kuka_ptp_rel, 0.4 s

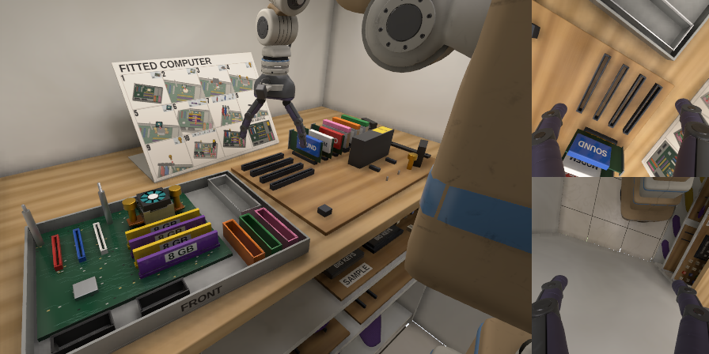R joints 153 3 -146 69 -85 72 35, 404 -242 379, 0 0 -100, 0 100 0, 126, tips 0 -74 146, 0 74 147. L joints 0 136 -48 119 -29 23 38, 181 576 116, -1 0 -100, -30 95 0, 126, tips 0 77 145, 0 -75 146. Torso joints 479. Base. Camera -364 195 378, 71 51 -49, 60 -80 2

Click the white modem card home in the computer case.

R: PTP_REL {A1 -0.04, A2 0.40, A3 0.65, A4 0.35, A5 -0.15, A6 -0.58, A7 0.35}
L: PTP_REL {A1 -17.99, A2 -1.65, A3 23.66, A4 -13.05, A5 -4.17, A6 6.18, A7 -7.72}
SET_torso({t1 1.0})
